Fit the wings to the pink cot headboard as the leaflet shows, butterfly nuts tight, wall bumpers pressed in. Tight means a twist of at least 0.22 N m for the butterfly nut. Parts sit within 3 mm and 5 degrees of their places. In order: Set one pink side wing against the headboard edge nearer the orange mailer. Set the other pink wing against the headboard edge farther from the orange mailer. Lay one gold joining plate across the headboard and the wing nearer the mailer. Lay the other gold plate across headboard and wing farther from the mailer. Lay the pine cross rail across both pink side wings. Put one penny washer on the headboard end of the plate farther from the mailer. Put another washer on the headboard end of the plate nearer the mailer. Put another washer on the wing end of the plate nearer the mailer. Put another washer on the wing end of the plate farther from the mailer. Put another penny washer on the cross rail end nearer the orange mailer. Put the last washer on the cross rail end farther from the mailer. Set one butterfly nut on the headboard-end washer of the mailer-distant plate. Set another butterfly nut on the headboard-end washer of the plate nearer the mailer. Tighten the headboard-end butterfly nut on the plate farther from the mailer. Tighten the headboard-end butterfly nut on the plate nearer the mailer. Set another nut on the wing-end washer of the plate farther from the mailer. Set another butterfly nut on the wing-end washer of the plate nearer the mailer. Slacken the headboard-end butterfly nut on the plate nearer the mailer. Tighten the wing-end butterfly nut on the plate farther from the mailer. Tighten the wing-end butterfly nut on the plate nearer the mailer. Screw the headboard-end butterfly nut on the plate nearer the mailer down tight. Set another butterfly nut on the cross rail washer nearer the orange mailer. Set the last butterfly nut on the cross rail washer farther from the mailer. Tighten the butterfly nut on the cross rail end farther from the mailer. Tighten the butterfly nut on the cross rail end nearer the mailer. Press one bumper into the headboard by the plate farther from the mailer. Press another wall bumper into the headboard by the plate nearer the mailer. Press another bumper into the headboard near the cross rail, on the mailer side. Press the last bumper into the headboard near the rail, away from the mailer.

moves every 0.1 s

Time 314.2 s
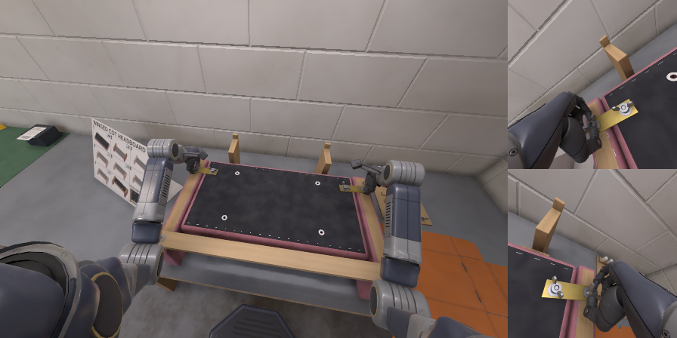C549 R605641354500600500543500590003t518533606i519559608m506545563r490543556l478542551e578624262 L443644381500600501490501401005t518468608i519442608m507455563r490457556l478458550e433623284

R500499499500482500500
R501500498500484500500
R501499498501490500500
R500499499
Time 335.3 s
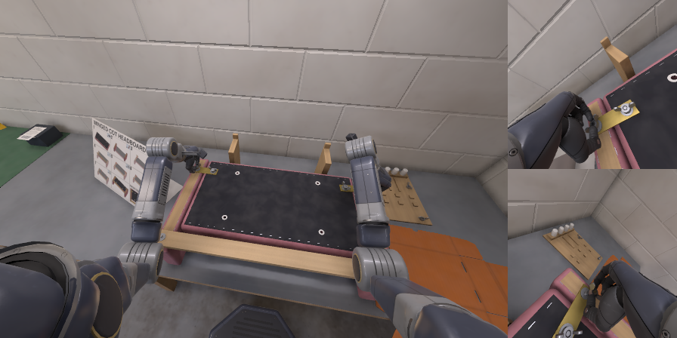C548 R605640354500600500600500507003t518534606i518559608m506545563r490543556l478542551e571616279 L443643382500600501490501401004t517467606i518441608m507455563r490457556l478458550e432623285

R500501499500482500500
R501500499500482500500
R500500499500482500500
R501500499500482500500
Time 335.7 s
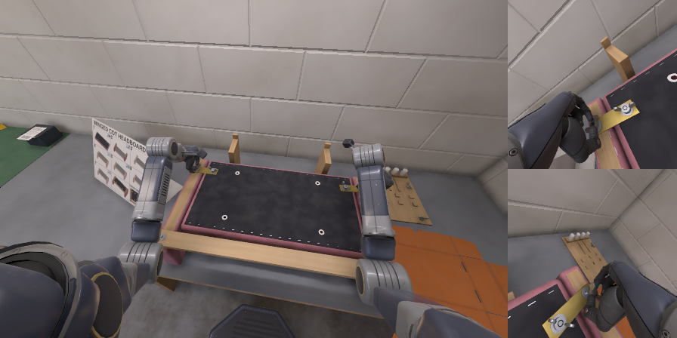C548 R605641354500600500595500531003t518534606i518559608m506545563r490543556l478542551e573620273 L442643382500600501490501401004t517467606i518441608m507455563r490457556l478458550e432623285

R500500500500482500500
R500501499501482500500
R501500499501482500500
R501500499500483500500
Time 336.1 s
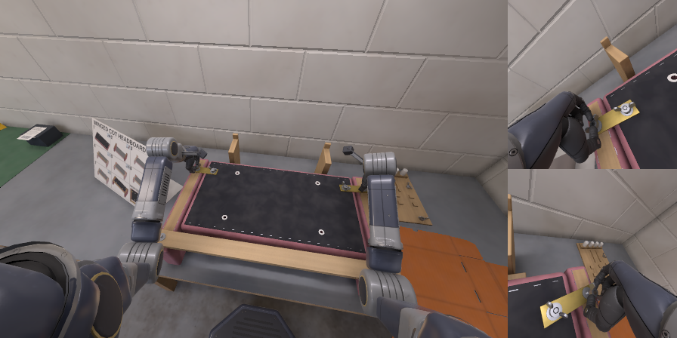C548 R605641354500600500581500559003t518534606i518559608m506545563r490543556l478542551e574623268 L442643382500600501490501401004t517467606i518441608m507455563r490457556l478458550e432623285

R500500499500483500500
R500501499500482501500
R501500500500482500500
R501500499500482500500
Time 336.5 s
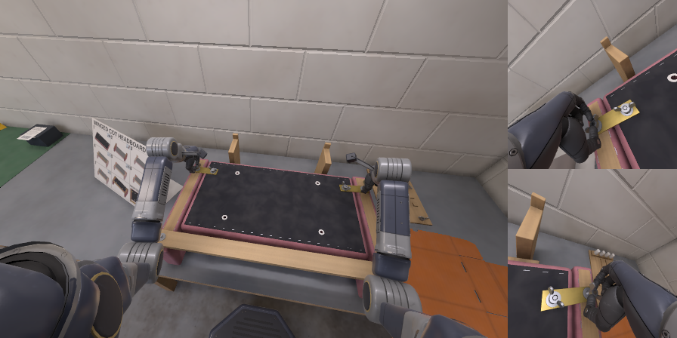C548 R605641354500600500561500579003t518534606i518559608m506545563r490543556l478542551e575624265 L442643382500600501490501401004t517467606i518441608m507455563r490457556l478458550e432623285

R500500499500482500500
R500500499501482500500e508499495
R500500499501482500500
R501500499500483500500t501503499i501495498
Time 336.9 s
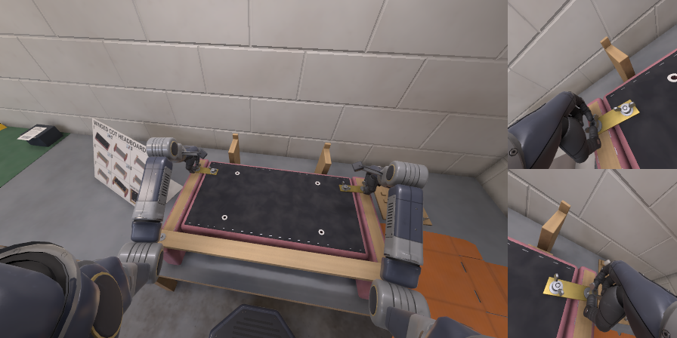C548 R605641354500600501540499592003t518534606i518559608m506545563r490543556l478542551e578624262 L442643382500600501490501401004t517467606i518441608m507455563r490457556l478458550e432623285

R500500499500484500500
R500500499500490501500
hold
R501499499500500500500
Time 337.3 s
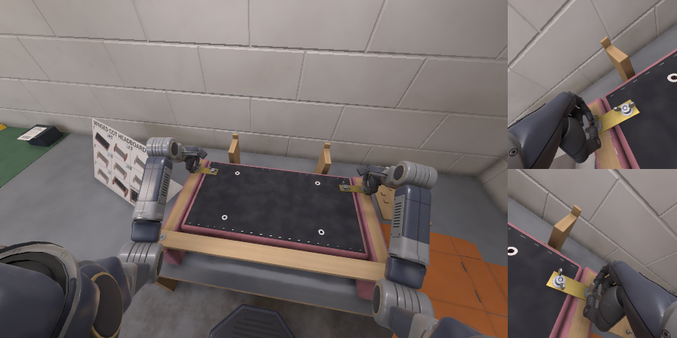C548 R605642354500600500525500597003t518533606i518559608m506545563r490543556l478542551e580624262 L442643382500600501490501401004t517467606i518441608m507455563r490457556l478458550e432623285

hold
hold
R501501499
R502502499
R501503499
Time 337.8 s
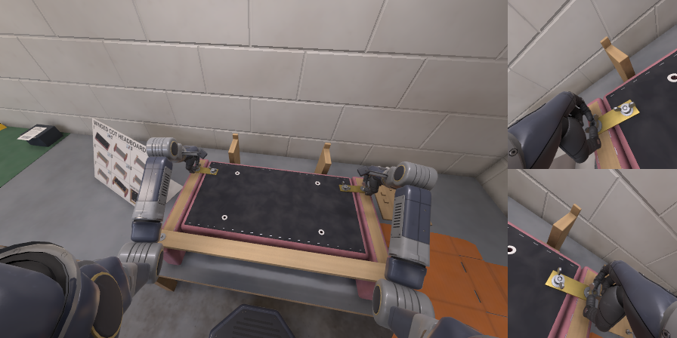C548 R605642354500600500526500597003t518533606i518559608m506545563r490543556l478542551e580624262 L442643382500600501490501401004t517467606i518441608m506455563r490457556l478458550e432623285

R500503499
R500503499
R500503499
R500503499
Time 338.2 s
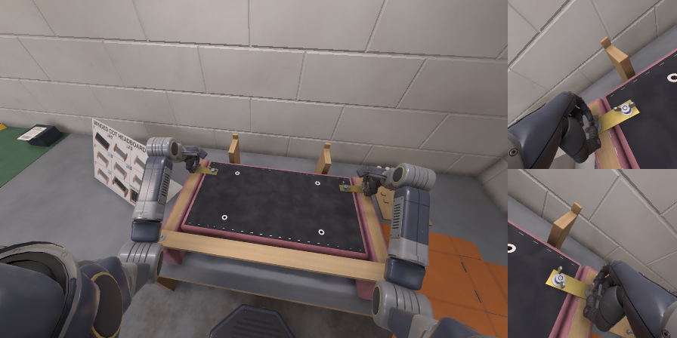C548 R605644354500600500526500597003t518533606i518559608m506545563r490543556l478542551e579624261 L442643382500600501490501401004t517467606i518441608m507455563r490457556l478458550e432623285

R500503499
R500503499
R500503498500503500500
R500503498499519500500 Lt502496498i501504498
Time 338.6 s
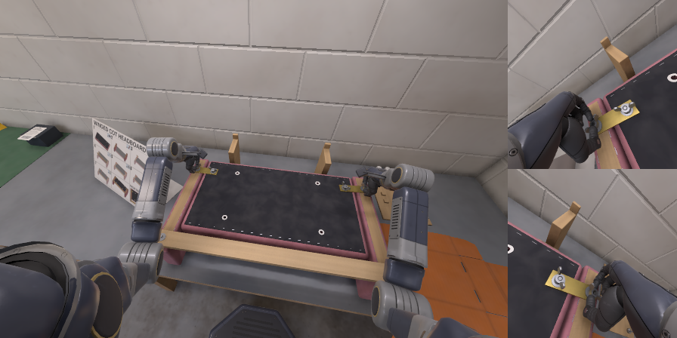C548 R605644355500600501531499595003t518533606i519558607m506545563r490543556l478542551e579624261 L442643382500600501490501401004t517467606i518441608m507455563r490457556l478458550e432623285

R500503498499536500500
R501503498500544500500
R502502498500546500500
R502502498500547500500
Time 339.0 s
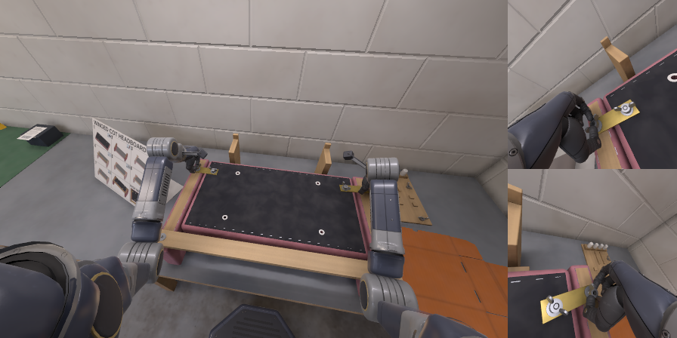C548 R606644354500600501583500556003t518533607i519558606m506545563r490543556l478542551e574624266 L443643382500600501490501401004t518467606i519441608m507455563r490457556l478458550e433623285

R502503498500547500500
R501502498499546500500
R500500499499542500500e496478533
R500498499500526500500
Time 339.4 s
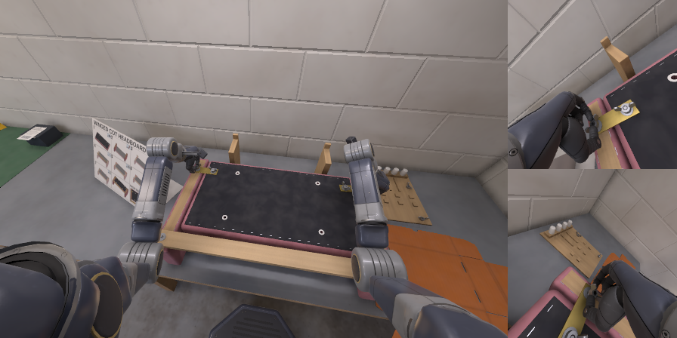C548 R606644354500600500600500496004t518533607i519558607m506545563r490543556l478542551e571617279 L443643382500600501490501401004t518467606i519441608m507455563r490457556l478458550e433623285

R501495499500509500500
Rt499504497
hold
hold
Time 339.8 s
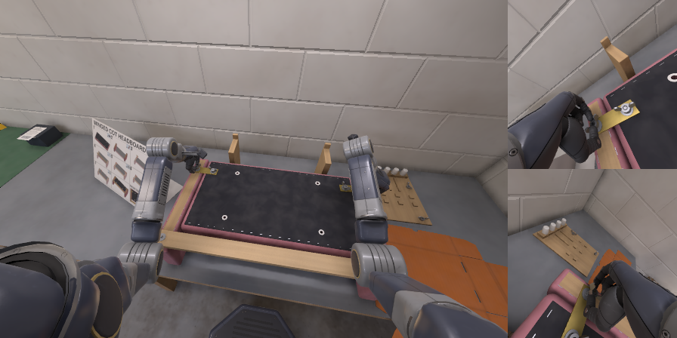C548 R606643354500600500600500492003t517534606i518559608m506545563r490543556l478542551e571615281 L442643382500600501490501401004t518467606i519441608m507455563r490457556l478458550e432623285

R500498499
R500497499
R501497499
hold
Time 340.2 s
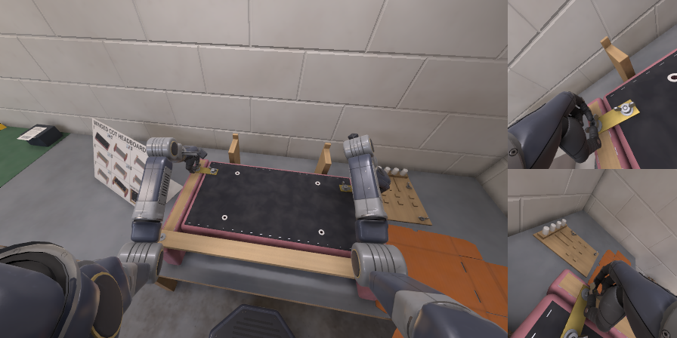C548 R606642354500600500600500492003t517534605i518559608m506545563r490543556l478542551e571615281 L442643382500600501490501401004t518467606i519441608m506455563r490457556l478458550e432623285

hold
R500500499
hold
hold
Rt501502499i501495497
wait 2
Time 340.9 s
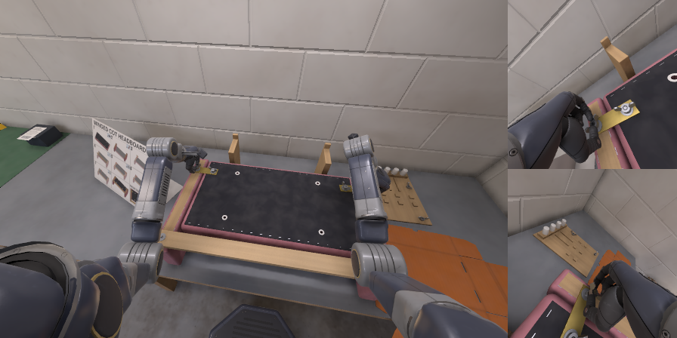C548 R606642354500600500600500492003t518534606i518559608m506545563r490543556l478542551e571615281 L442643382500600501490501401004t518467606i519441608m507455563r490457556l478458550e432623285

R500497498
R500494498500499500500
R501495499500493500500
R501498499500486500500
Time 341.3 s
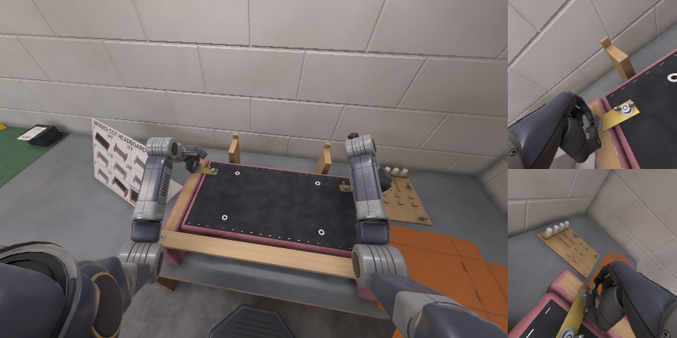C548 R606641354500600500600500500003t518534606i518559608m506545563r490543556l478542551e571615280 L442643382500600501490501401004t518467606i519441608m507455563r490457556l478458550e432623285

R500500499500482500500
R500501499500481500500
R500500499500482500500
R500500500500482500500
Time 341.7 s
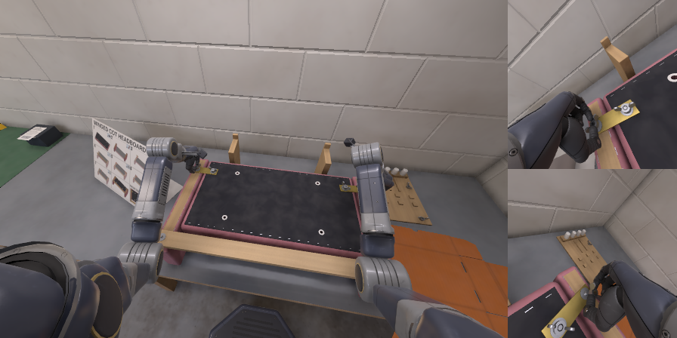C548 R605641354500600500596500528003t518534606i518559608m506545563r490543556l478542551e572620274 L442643382500600501490501401004t518467606i519441608m507455563r490457556l478458550e432623285

R500501500500482500500
R500500499501482500500
R500500499501483500500
R500500499500483500500
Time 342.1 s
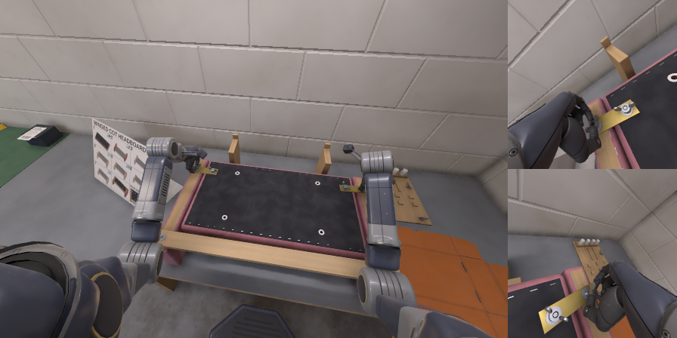C548 R605641354500600500585499553003t518534606i518559608m506545563r490543556l478542551e573622269 L442643382500600501490501401004t518467606i519441608m507455563r490457556l478458550e432623285

R500500499500482500500
R500500499500482500500
R500501499500482500500
R500500499500482500500
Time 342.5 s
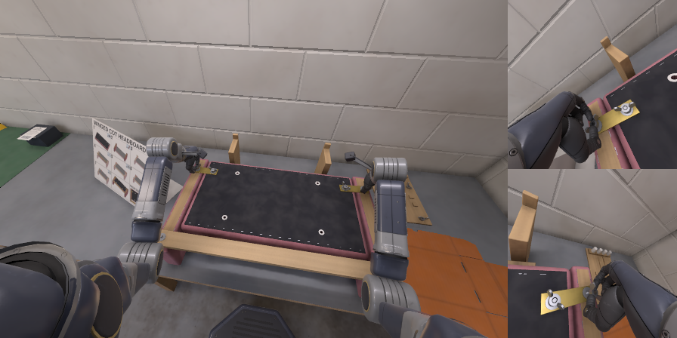C548 R605641354501600500566499575003t518534606i518559608m506545563r490543556l478542551e575624265 L442643382500600501490501401004t518467606i519441608m507455563r490457556l478458550e432623285

R500500499500482501500
R500500499500482501500
R501500499500482500500
R500500499500482500500
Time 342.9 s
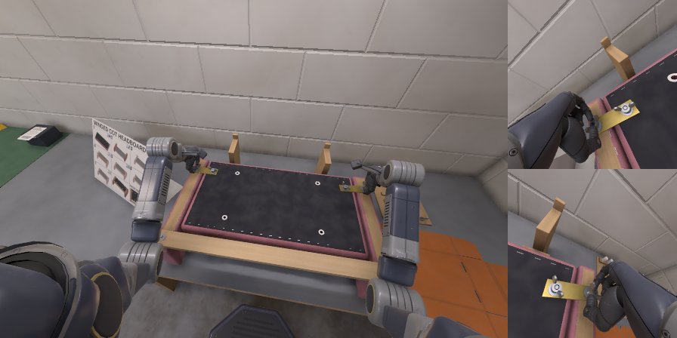C548 R605642354500600500543500590003t518534606i518559608m506545563r490543556l478542551e577624263 L442643382500600501490501401004t518467606i519441608m507455563r490457556l478458550e432623285

R500500499501482500500
R500500499501484500500
R500500499500490500500e508498500
hold
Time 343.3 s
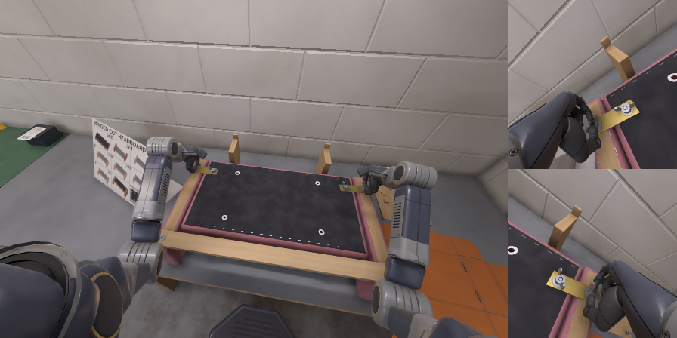C548 R605641354500600500525499597003t518534606i518559608m506545563r490543556l478542551e579624262 L442643382500600501490501401004t518467606i519441608m507455563r490457556l478458550e432623285

hold
hold
R500501501
R500503503t499502499
R500503502
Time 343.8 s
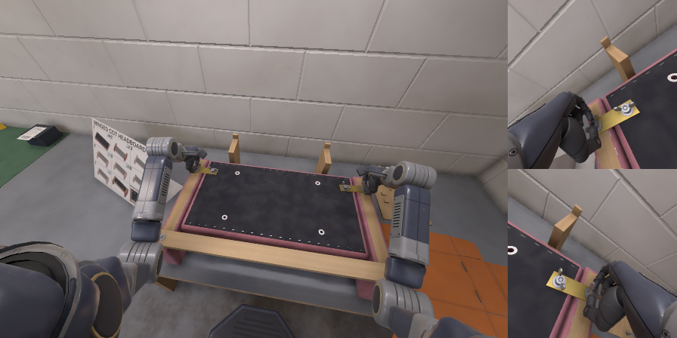C548 R605642355500600500525500597003t518534606i518559608m506545563r490543556l478542551e580624262 L442643382500600501490501401004t518467606i519441608m507455563r490457556l478458550e432623285

R500503500
R500504499
R500504499
R501504499
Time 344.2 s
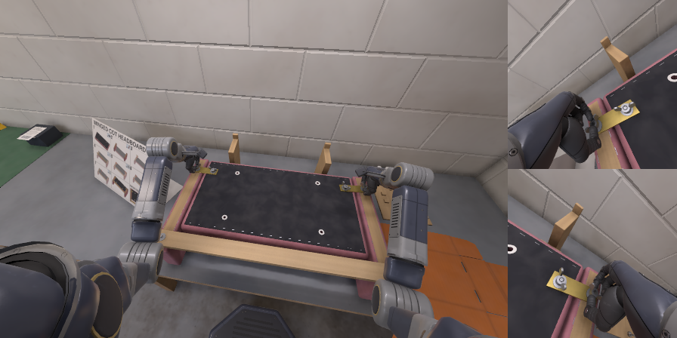C548 R605644355500600500525500597003t517533606i518559608m506545563r490543556l478542551e579624262 L442643382500600501490501401004t518467606i519441608m506455563r490457556l478458550e432623285

R501505499
hold
R501503498499503500500
R501503498499519500500
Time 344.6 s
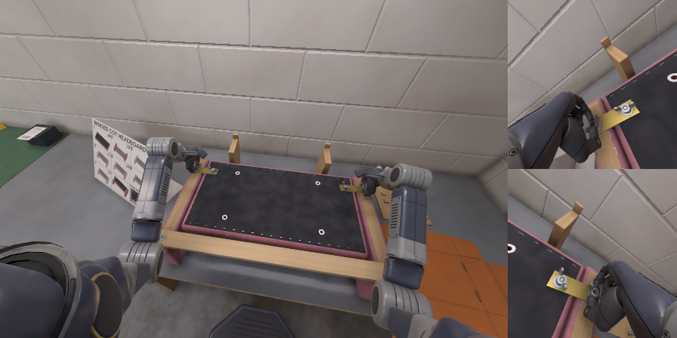C548 R605645355501600500526499596003t517533606i519559607m506545563r490543556l478542551e579624262 L443643382500600501490501401004t518467606i519441608m507455563r490457556l478458550e433623285

R501503498500537501500
R501502498500545501500
R501502498499546500500
R501503499499546500500
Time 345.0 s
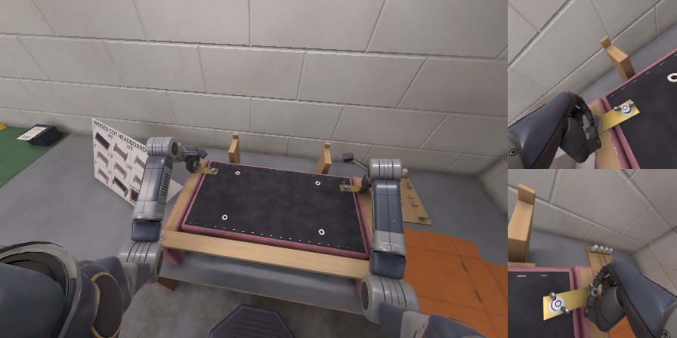C548 R605645355500600500577500564003t517533606i519559607m506545562r490543556l478542551e574624266 L443643382500600501490501401004t518467606i519441608m507455563r490457556l478458550e433623285

R501502498500546500500
R501502498500546500500
R501502498499543500500
R500499497499527500500
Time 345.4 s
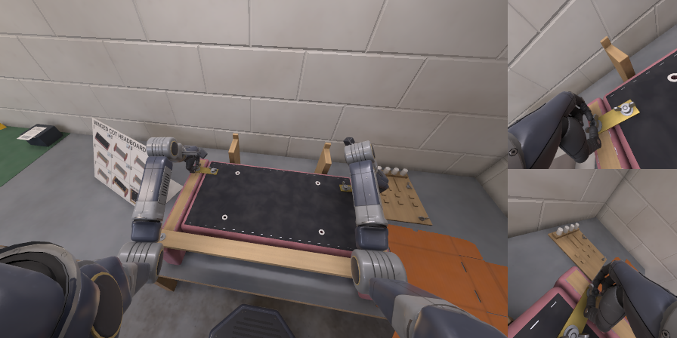C548 R605645355500600500600500501003t517533606i519559606m506545563r490543556l478542551e570616280 L443643382500600501490501401004t518467606i519441608m507455563r490457556l478458550e433623285

R500497497499510500500
R500497498
hold
hold
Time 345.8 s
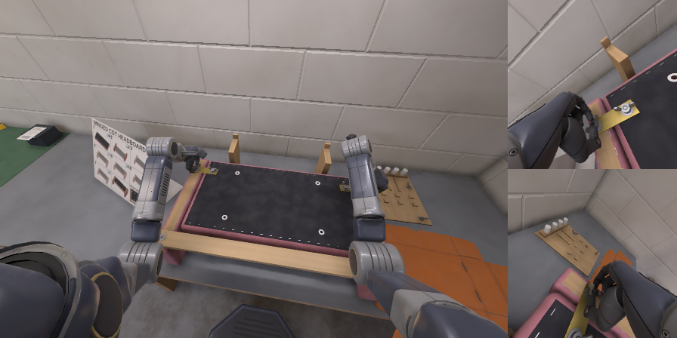C548 R605644355500600499600500493003t517533606i519559607m506545563r490543556l478542551e570615282 L442643382500600501490501401004t518467606i519441608m507455563r490457556l478458550e432623285

hold
Rt501503498
R501499499
R501498499
R501497499
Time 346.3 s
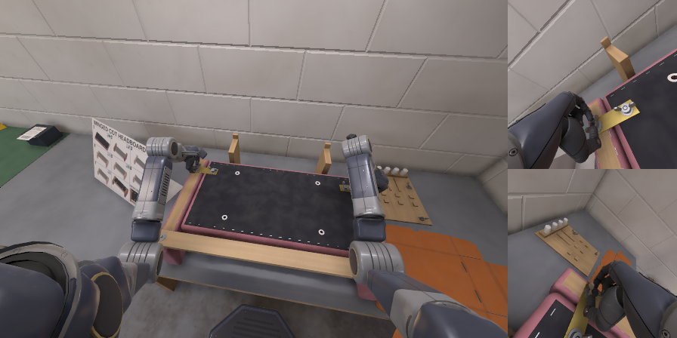C548 R605643355500600499600500493003t518533606i519559607m506545563r490543556l478542551e570615282 L442643382500600501490501401004t518467606i519441608m507455563r490457556l478458550e432623285

hold
hold
hold
R500498499
R500494499e503493501 L501502498e498495498
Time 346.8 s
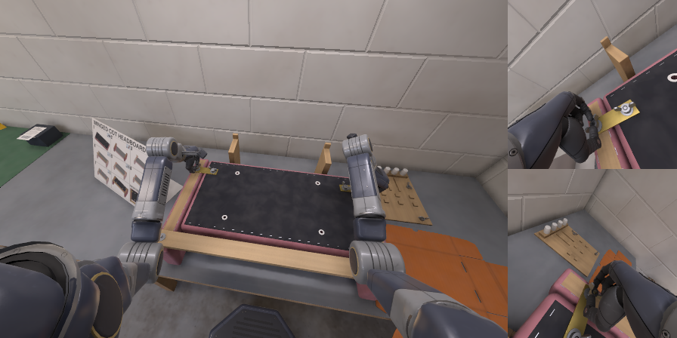C548 R605643355500600499600500493003t518533606i519559607m506545563r490543556l478542551e570614282 L442643382500600501490501401004t518467606i519441608m507455563r490457556l478458550e432623285

R500489499e503487501 Le499491496
R501487499e501485501 Le502488496
R500487499e500485501 Le503489496
R500488499e500487501 L502501499e502490497
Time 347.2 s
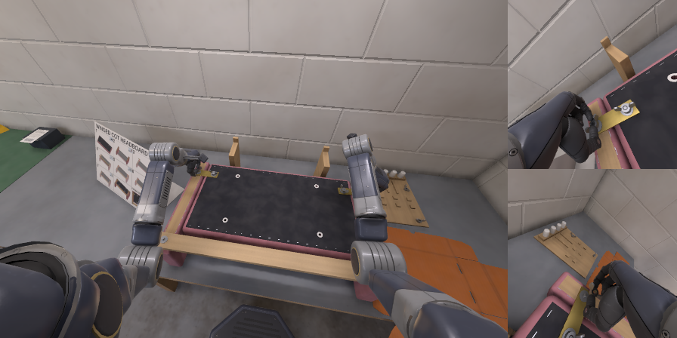C549 R605643355500600499600500493003t518533606i519559607m506545563r490543556l478542551e571614282 L442648382500600501490501401004t518467606i519441608m507455563r490457556l478458550e432624283

R500492499e500491501 Le501493499
hold
hold
hold
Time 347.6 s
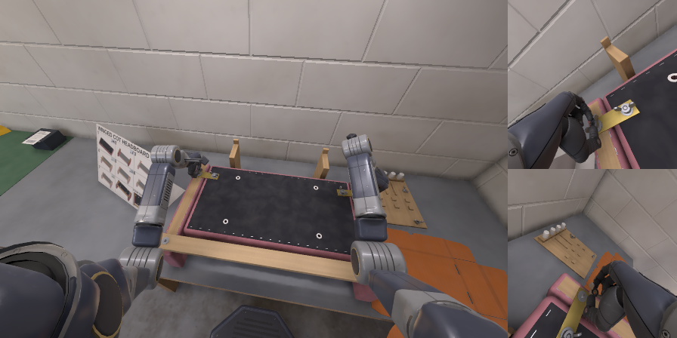C548 R605643355500600499600500493003t518533606i519559607m506545563r490543556l478542551e571614282 L442650382500600501490501401004t518467606i519441608m507455563r490457556l478458550e433624282

hold
R501499499500492500500
R501500499500484500500
R501501499500482500500
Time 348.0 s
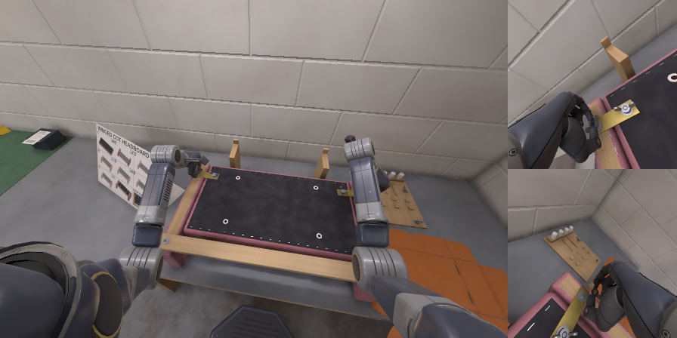C548 R605643355500600499600500508003t518533606i519559607m506545563r490543556l478542551e571616279 L443650382500600501490501401004t518467606i519441608m507455563r490457556l478458550e433624282

R500501500501482500500
R500501499501482500500
R500501499500482500500
R501500499500482500500
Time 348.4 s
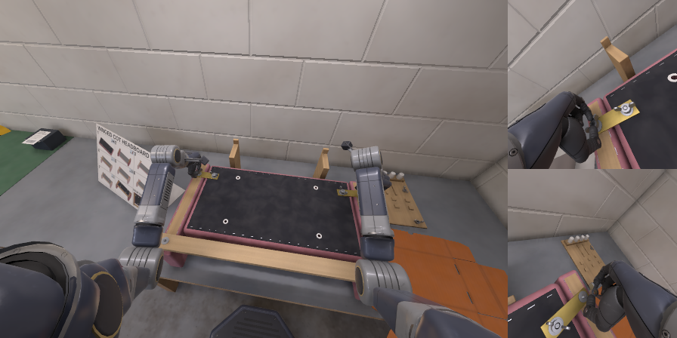C548 R605644355500600500593500536003t518533606i519559607m506545563r490543556l478542551e572620273 L442650382500600501490501401004t518467606i519441608m507455563r490457556l478458550e433624282

R500500499500481500500
R500501499500481500500
R501501500500482501500
R501501500501482501500
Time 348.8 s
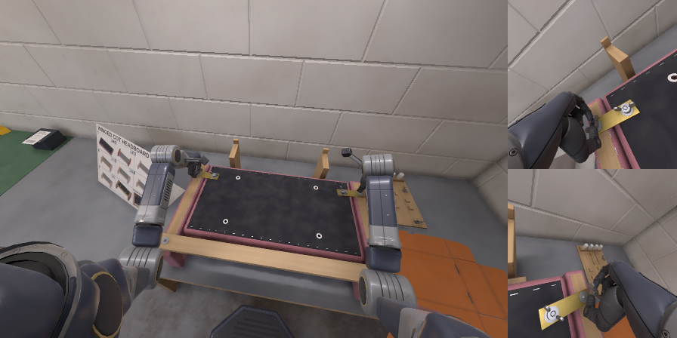C548 R605644355500600500579500561003t518533606i519559607m506545563r490543556l478542551e574623268 L442650382500600501490501401004t518467606i519441608m507455563r490457556l478458550e433624282

R500501499501482500500
R500501499500482500500
R501500499500482500500
R501501499500482500500
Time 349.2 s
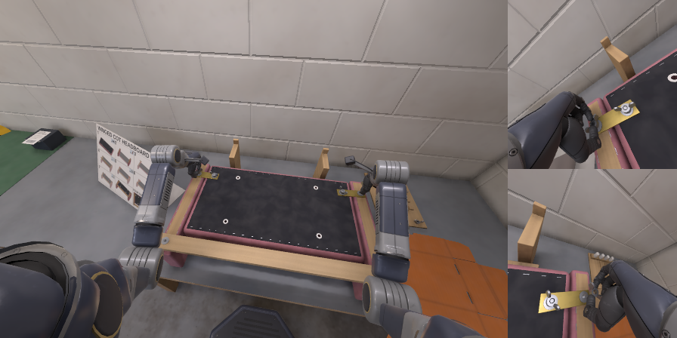C548 R605644355500600500559500581003t518533606i519559607m506545563r490543556l478542551e575624264 L442650382500600501490501401004t518467606i519441608m507455563r490457556l478458550e433624282

R500501499500481500500
R500501499500481500500
R500502500500482501500
R500504500500484501500
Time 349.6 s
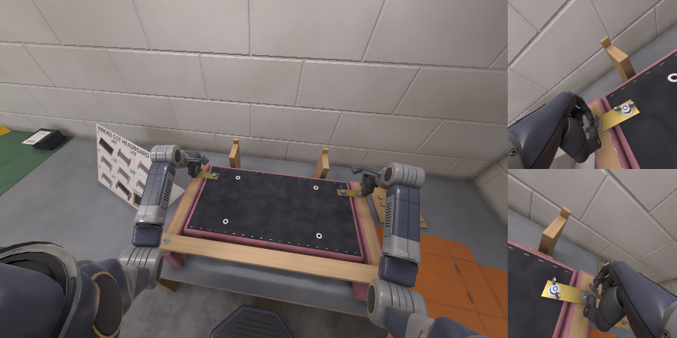C548 R605646356500600500534500594003t518533606i519559607m506545563r490543556l478542551e577624262 L442650382500600501490501401004t518467606i519441608m507455563r490457556l478458550e433624282

R501505499501487500500
R501507499501493500500
R500509499500498500500
hold
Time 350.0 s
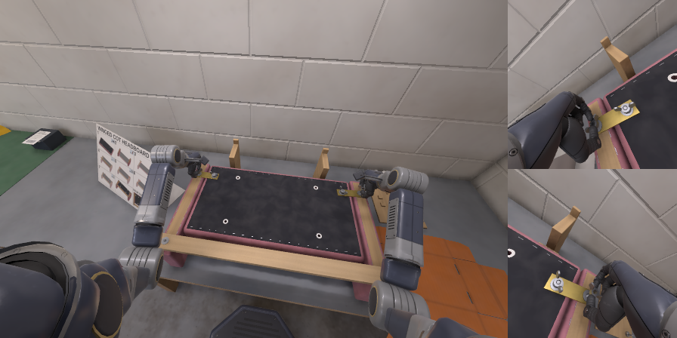C548 R605649356500600500525500597003t518533606i519559607m506545563r490543556l478542551e578625261 L442650382500600501490501401004t518467606i519441608m507455563r490457556l478458550e433624282

R500501499
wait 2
R501501499
R501502500
R501503500
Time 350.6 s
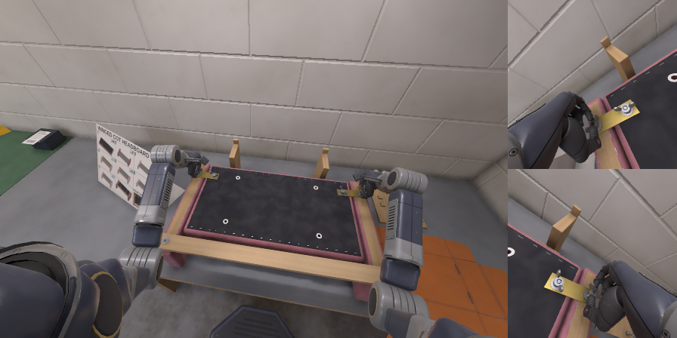C548 R605650356500600500525500597003t518533606i519559607m506545563r490543556l478542551e577625261 L442650382500600501490501401004t518467606i519441608m507455563r490457556l478458550e433624282

R500504499
R500505499
R500504499
R500502499
